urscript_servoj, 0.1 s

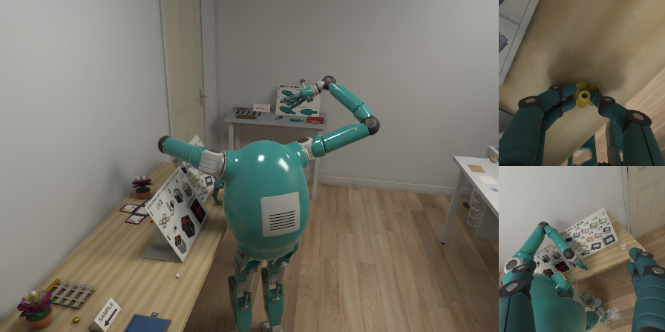R joints 94 132 -38 120 -13 66 -92, 273 -234 553, 43 76 -50, 66 -64 -40, 126, tips 0 -75 146, 12 74 147, -12 74 147. L joints 92 52 -99 133 -109 68 15, 291 119 20, -1 0 -100, 4 -100 0, 19, tips 0 21 145, 12 -16 147, -12 -16 147. Torso joints 469. Base. Camera -1451 610 1068, 85 -32 -42, -34 -94 1
servoj([1.6380, 2.2979, -0.6568, 2.0924, -0.2304, 1.1457, -1.6024]) # right
rq_move(0) # right
set_thumb([0.000, -0.075, 0.146]) # right
set_index([0.012, 0.074, 0.147]) # right
set_middle([-0.012, 0.074, 0.147]) # right
servoj([1.6106, 0.9153, -1.7361, 2.3130, -1.8967, 1.1858, 0.2627]) # left
rq_move(216) # left
set_thumb([0.000, 0.021, 0.145]) # left
set_index([0.012, -0.016, 0.147]) # left
set_middle([-0.012, -0.016, 0.147]) # left
set_torso([0.469])
set_base([0.000, 0.000, 0.0000])

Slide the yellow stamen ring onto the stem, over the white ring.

servoj([1.6190, 0.9207, -1.7296, 2.3180, -1.8837, 1.1895, 0.2598]) # left
rq_move(246) # left
set_thumb([0.000, 0.015, 0.144]) # left
set_index([0.012, -0.012, 0.145]) # left
set_middle([-0.012, -0.012, 0.145]) # left
set_base([0.000, 0.000, 0.0001])
